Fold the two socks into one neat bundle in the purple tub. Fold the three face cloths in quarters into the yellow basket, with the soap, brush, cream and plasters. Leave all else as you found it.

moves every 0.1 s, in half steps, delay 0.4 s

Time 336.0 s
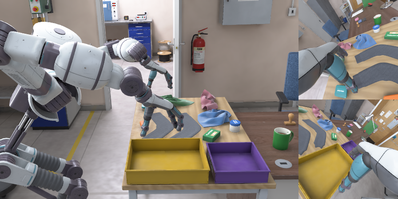C521 R508626506500600501593500536119t521486652i530630654m506630655e381531476 L511634651500600500407500464119t522514652i530370654m506370654e437595745

hold
B501502495
B503505483
B506510465
B509515449
B512520437
B513522430
B514522427
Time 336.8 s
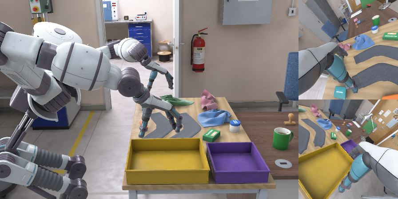C521 R504626501500600501595500532119t521486652i530630654m506630655e375531477 L513634646500600500405500468119t522514652i530370654m506370654e443595743

B513521431
B511518439
B509515451
B506510466
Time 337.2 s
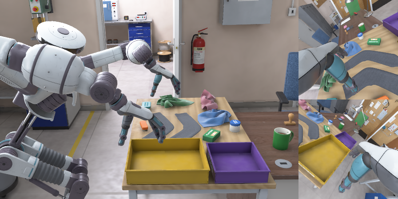C521 R483626483500600501599500514119t521486652i530630654m506630655e352531484 L520634623499600500401499487119t522514652i530370654m506370654e470595732

B503505484
hold
hold
hold
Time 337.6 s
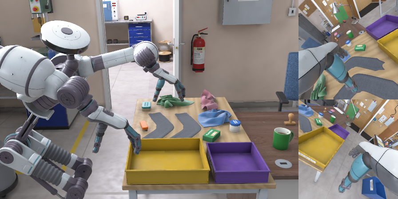C521 R465626471500600501600500498119t521486652i530630654m506630655e336531491 L522634604499600500400499502119t522514652i530370654m506370654e489595720

hold
hold
L503504508500504500500t500497501i500503501m500503500
L508508515500510500500t500494501i500506501m500507500
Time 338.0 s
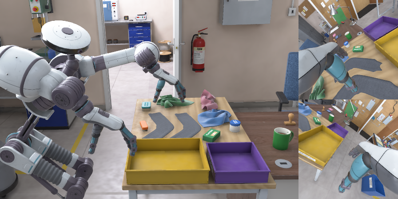C521 R465626471500600501600500498119t521486652i530630654m506630655e335531492 L522634604500600500400500502119t522514652i530370654m506370654e489595719

L512512524500518500500t500491501i500509501m500510500
L515516532500522500500t500490500i500510500m500511500
L518520540500526500500t500490500i500510500m500511500
L518522543500528500500t499489500i500510500m500511500
L520522544498530499500t499489500i500510500m500511500
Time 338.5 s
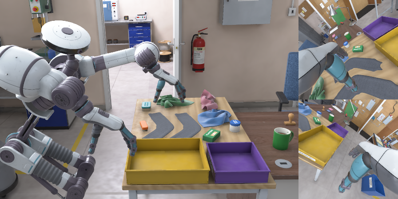C521 R465626471500600501600500498119t521486652i530630654m506630655e335531492 L523635606500600500400500507114t522509653i530375655m506375654e488597723

L522522545497532501500t500488500i500511500m500511500e465524565
L522524545499532502500t500489500i500511500m500511500
L522522545500530500500t500489500i500511500m500511500
L522522545498530499500t500490500i500511500m500511500
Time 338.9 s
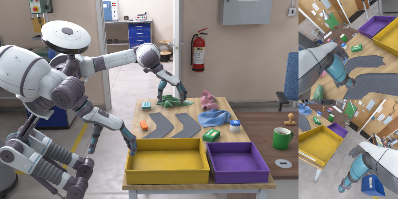C521 R465626471500600501600500498119t521486652i530630654m506630655e335531492 L527639615500600501404500528084t521494653i530390655m506390654e483602735

L522522545498530499500t500491500i500511500m500511500
L521524547499532502500t500491500i500507500m500510500
L520524544499532502500t500491500i500506500m500505500
L522524545499530502500t501500500m500501500e470516536
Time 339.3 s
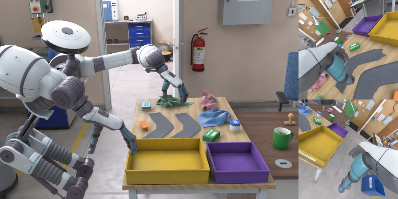C521 R465626471500600501600500498119t521486652i530630654m506630655e335531492 L531643623500600501411500546060t521483653i530402655m506402654e476607746

L520524544500530500500t501492498i500510498m500504499
L522524545500530500500t500499500i500502500m500502500
L520524544500532500500t500498500i500502500m500501500
L522522545498532499500t500492499i500504499m500502499
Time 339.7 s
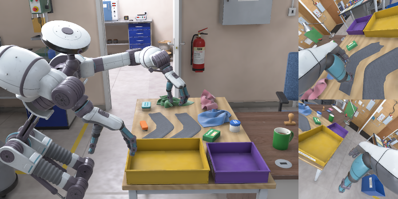C521 R465626471500600501600500498119t521486652i530630654m506630655e335531492 L536649633500600500426500567039t521472653i530413655m506413654e470612754

L520522544500530500500t500501500i500499500m500499500
L519524546499530502500t500501500i500497500
L520524544499530502500i500495501
L520522540500528500500e495512504
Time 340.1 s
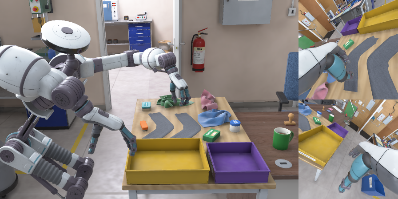C521 R465626471500600501600500498119t521486652i530630654m506630655e335530492 L540653642501600500443500582032t522469653i530417654m506415654e466616759

L517520533502524501500
L513512527502520501500
L510508521500514500500
L505506512500508500500
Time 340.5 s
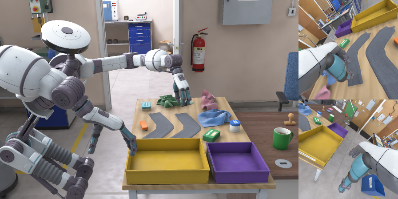C521 R465626471500600501600500498119t521486652i530630654m506630655e335530492 L544657650500600499459501591035t522469653i530415654m506414654e464620760

hold
hold
hold
hold
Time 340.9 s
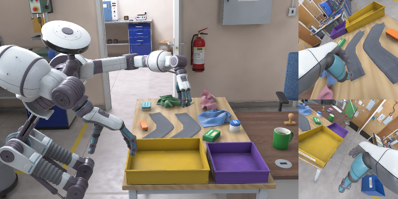C521 R465626471500600501600500498119t521486652i530630654m506630655e335531492 L546660655500600500471501596035t522470653i530414655m506414654e464621760

R501500503
R503500504501498498500
R504500506501494498500e496506495
R503500508500492496500e496508495
R504500511500490496500
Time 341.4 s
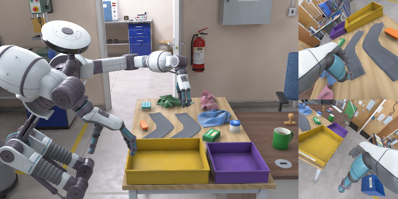C521 R465626471500600501600500498119t521486652i530630654m506630655e335531492 L546660655500600500472500596035t522470653i530414655m506414654e464621760

R506498514501488494500e494512490
R507498517501488494500e496512491
R508498520502486492500e496514491
R511498523501484489500e493520487
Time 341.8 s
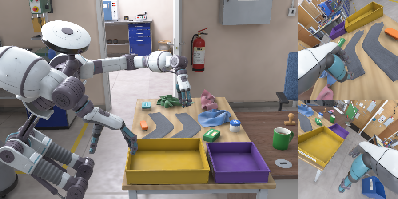C521 R465626472502600501600498502119t521486652i530630654m506630655e334532491 L546660655500600500472500596035t522470653i530414655m506414654e464621760

R515496523502482487500e493524483
R518494527503480486500e492528480
R523492530503480481500e492534476
R533490532506482476500e491544469
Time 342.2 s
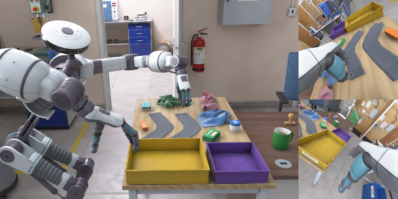C521 R467625477508600502599492514119t521486652i530630654m506630655e333535489 L546660655500600500472500596035t522470653i530414655m506414654e464621760

R547486535512488468500e492558458
R558484536518494464500e498570452
R565482531521500463500e502578447
R567480527523506464500e509582446
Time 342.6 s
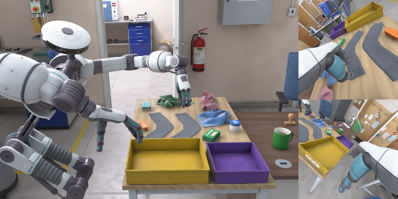C521 R472624482518598505595481525119t521486652i530630654m506630655e331541484 L546660655500600500472500596035t522470653i530414655m506414654e464621760

R569480524525510468500e514586446
R570480522526512471500e523590446
R568484521527514473500e528590449
R568488521525516477500
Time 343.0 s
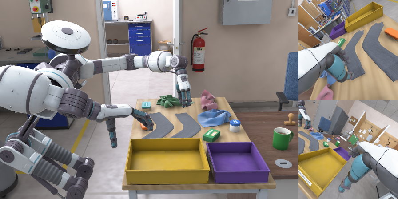C521 R487619490543588518585453523119t521486652i530630654m506630655e332556474 L546660655500600500472500596035t522470653i530414655m506414654e464621760

R565494522524518483500
R565500526523518489500
R564508533522516496500e558584462 L500500500
R561514542521514502500e567586465
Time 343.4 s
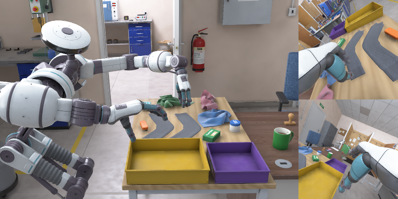C521 R501615495560575528577436505119t521486652i530630654m506630654e338573464 L546660655500600500472500596035t522470653i530414655m506414654e464621760

R557522551519510507500e570584468
R551528562516508513500e578574475
R547532575514504516500e582564479
R541534583510498521500e589558485
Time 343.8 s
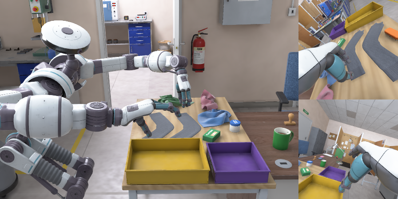C521 R513615500566568532574434488119t521486652i530630654m506630654e350589456 L546660655500600500472500596035t522470653i530414655m506414654e464621760

R537536586502494523500e593550489
R534532583494490521500e597542495
R533532575487488520500
R534528566482486518500
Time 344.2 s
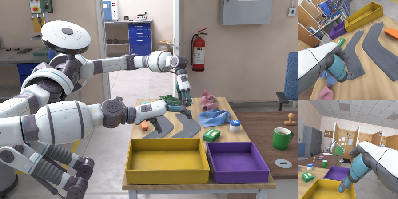C521 R523621514560570538579443478119t521486652i530630654m506630654e366603452 L546660655500600500472500596035t522470653i530414655m506414654e464621760

R534526562476484517500
R531526558474482516500
R527522557475480514500
R522520558478476513500
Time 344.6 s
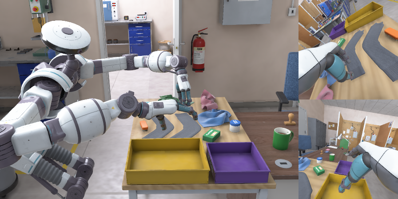C521 R529629531546580538589456487119t521486652i530630654m506630654e386611452 L546660655500600500472500596035t522470653i530414655m506414654e464621760

R515518559478476513500e581528521
R509518561478474513500e581530526
R505518561480474512500e576528527
R503512560483472512500e574524531
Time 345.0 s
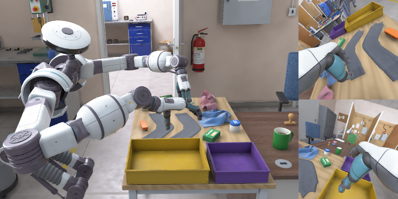C521 R535634542532590528593465506119t521486652i530630654m506630654e405616455 L546660655500600500472500596035t522470653i530414655m506414654e464621760

R499512555483472512500e568524530
R495508554483472512500e565522531
R493508553484472510500e561520531
R493504548487472509500e556518531
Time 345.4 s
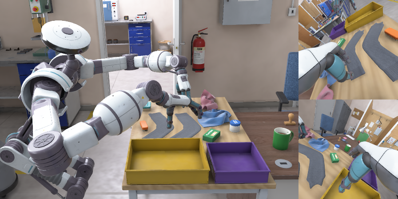C521 R536638556518597518592477531119t521486652i530630654m506630654e421622460 L546660655500600500472500596035t522470653i530414655m506414654e464621760

R491504545489474508500e550518530
R489502539490476506500e544516529
R490502537490476506500e540514527
R490500533492478507500e538512526
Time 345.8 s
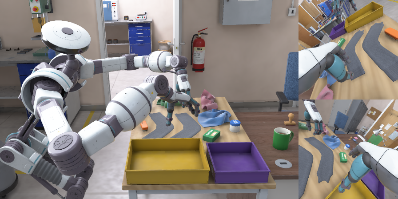C521 R534640565510599511586486549119t521486652i530630654m506630654e434626467 L546660655500600500472500596035t522470653i530414655m506414654e464621760

R490500529493480505500e533510523
R492500525495484504500e526510520
R494498521496486503500e522506518
R494500517496488503500e518506514
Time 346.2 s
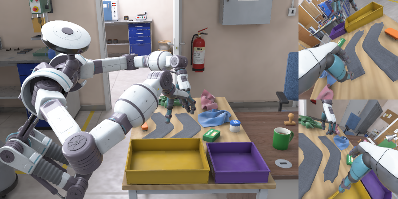C521 R532640573504600505577494564119t521486652i530630654m506630654e442629472 L546660655500600500472500596035t522470653i530414655m506414654e464621760

R494500512496490503500e514504512
R496500507
R498498504
R499500502500498500500
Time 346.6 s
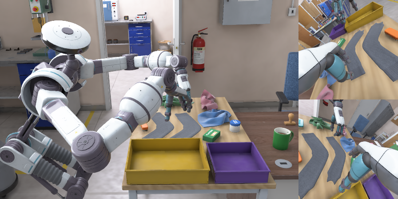C521 R530640577501600501569498572119t521486652i530630654m506630654e447630476 L546660655500600500472500596035t522470653i530414655m506414654e464621760

hold
hold
R500506500t500501500i500499500m500499500 L500502500
R500510500t500504501i500496501m500495500 L501504498
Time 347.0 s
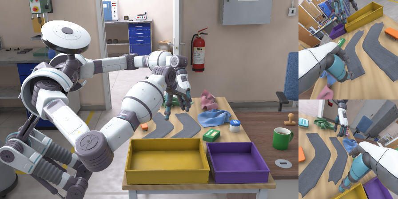C521 R529640579500600500566500575119t521486652i530630654m506630654e448631477 L546660655500600500472500596035t522470653i530414655m506414654e464621760

R500516500t500507501i500493501m500492500 L501508498
R501520498t500509501i500491501m500490500 L501510498
R499526497t500511500i500490500m500489500 L499512497
R499528497t500511500i500490500m500489500 L499512497
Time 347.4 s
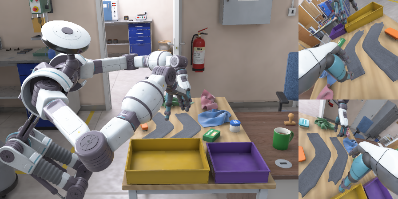C521 R529641579500600500566500575119t521488652i530628654m506629654e448631477 L546661655500600500472500596035t522470653i530414655m506414654e464621760

R498530499t500511500i500490500m500489500 L499512497
R498530499t500511500i500489500m500489500 L501512498
R500530500t500511500i500489500m500489500 L501512498
R501530498t500511500i500490500m500489500 L501512498
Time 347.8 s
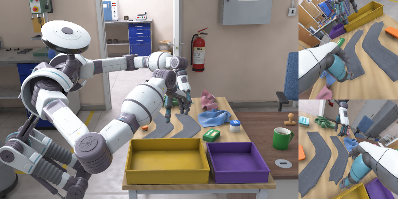C521 R529646578500600500566500575094t522501653i530615655m506615654e446633476 L546663655500600500472500596035t522470653i530414655m506414654e464622760

R499530497t500511500i500490500m500489500 L499512497
R499530497t500510500i500489500m500489500 L499514497
R498530499t500509500i500489500m500489500 L499514497
R500530500t500509500i500494500m500495500 L501514498
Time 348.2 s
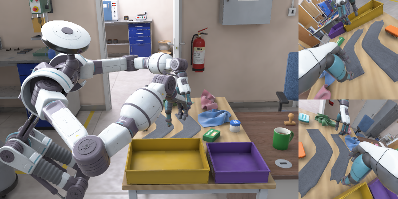C521 R529652578500600500566500575068t522514653i530602655m506602654e444636476 L546665654500600500472500596035t522470653i530414655m506414654e464623760

R500530500t500507500i500494500m500495500 L501512498
R501530498t500502500m500497500 L501512498
R499530497t500499500i500499500m500499500 L499512497
R499528497t500503499i500496499m500498499 L499512497e499498502
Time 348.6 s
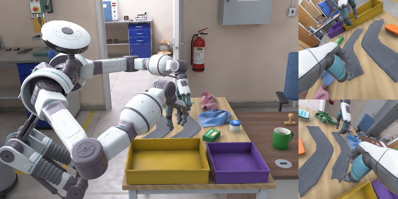C521 R529658578500600500566500575043t522525653i530589655m506589655e443638475 L546668654500600500472500596035t522470653i530414655m506414654e464625759

R498530499t500501500i500499500m500499500e493504496 L499512497
R498530499i500498500 L501512498
R499530497t500504500i500497500m500499500 L501512498
R499530497t500501500i500501500m499500500 L501512498
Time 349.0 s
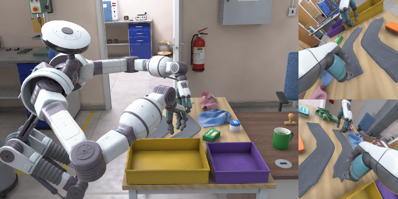C521 R529664578500600500566500575038t522528653i530586655m506587654e441641475 L546671653500600500472500596035t522470653i530414655m506414654e464625759

R500526500m499500500 L501512498
R500522500m500501500 L501510498
R500520500m501500500 L501508498
R501514498 L500506500
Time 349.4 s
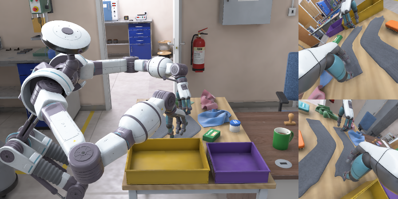C521 R529671577500600500566500575032t522531653i530583655m506586654e439642474 L547673653500600500472500596035t522470653i530414655m506414654e464626759

R500506500500498500500
R500502500 L500502500
R500500500500500500500
hold
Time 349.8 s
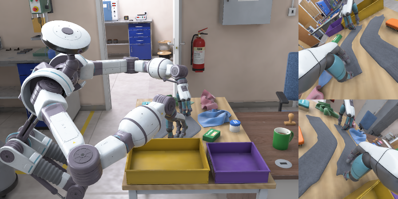C521 R529675577500600500566500575035t522530653i530586655m506586654e438644474 L547675653500600500472500596035t522470653i530414655m506414654e464627759

hold
R500502500 L500502500
R500506500 L500506500
R500508500 L500508500
R500508500 L500508500
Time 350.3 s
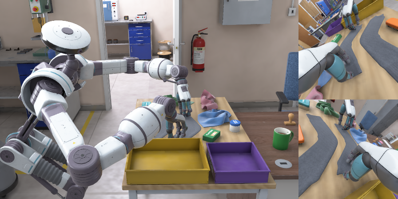C521 R529675577500600500566500575035t522530653i530586655m506586654e438644474 L547675652500600500472500596035t522470653i530414655m506414654e464627759

R500506500 L500506500
R500508500 L500508500
R500508500 Lt500500501
R500508500m499500500
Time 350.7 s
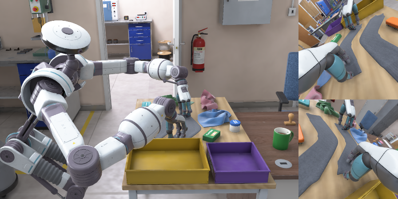C521 R529676577500600500566500575035t522530653i530586655m506586654e438644474 L547676652500600500472500596035t522470653i530414655m506414654e464628759

hold
Rm499501501
Rm500501501
Ri501500500
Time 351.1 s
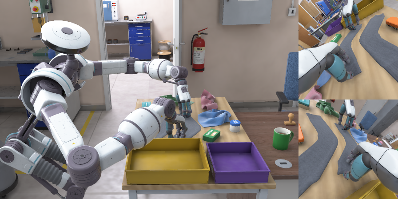C521 R529676577500600501566499575035t522530653i530586655m506585654e438644474 L547676652500600500471500596035t521470653i530414655m506414654e464628759

hold
Rt500503500i500497500m500497500 Lt500496500i500503500m500503500
R502508501t500504500i500495500m500495500 L501508498t500494500i500505500m500504500
R504508502t500504500 L502508496m500504500
R504508502t500504500i500495500m500495500 Lt500494499i500505500m500505500
R504508502t500504500i500495500m500495500 L502508496t500494499i500505500m500504500
R504508502i500495500m500495500 L503508495i500505500m500505500
R504508502t500504500i500495500m500495500 Li500505500m500505500
